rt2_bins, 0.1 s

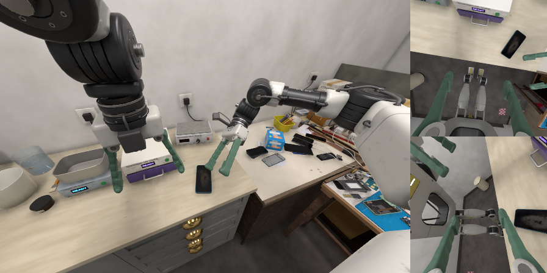R 464 -179 182, -48 72 -49, 77 9 -63, 99. L 434 11 279, 0 0 -100, 0 -100 0, 124. Head -22 38. Camera 202 -32 549, 73 -30 -62, -37 -93 0

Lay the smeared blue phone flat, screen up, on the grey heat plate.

0 130 129 129 131 112 146 51 128 128 128 128 128 128 0 128 128
